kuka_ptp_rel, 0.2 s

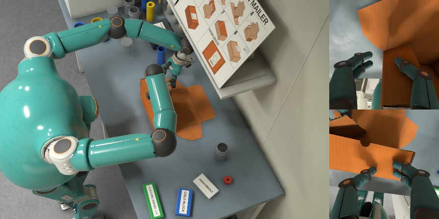R joints 111 48 -82 106 98 -83 157, 439 -48 163, 11 0 -99, 25 -97 3, 36, tips 0 -26 145, 12 26 147, -12 27 146. L joints 99 31 -86 48 -66 99 -54, 527 115 73, -39 -1 -92, 0 -100 1, 50, tips 0 33 145, 12 -34 146, -12 -34 146. Torso joints 468. Base. Camera 71 -927 1662, 22 48 -85, 94 -35 4

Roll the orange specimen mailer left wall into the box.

R: GRIP(49.5)
L: PTP_REL {A1 -1.19, A2 -3.42, A3 0.07, A4 -4.91, A5 1.89, A6 3.83, A7 -1.61}
L: GRIP(41.3)
L: SET_thumb({thumb_x 0.0, thumb_y -5.0, thumb_z -0.3})
L: SET_index({index_x 0.0, index_y 4.1, index_z 0.1})
L: SET_middle({middle_x 0.0, middle_y 4.2, middle_z 0.0})
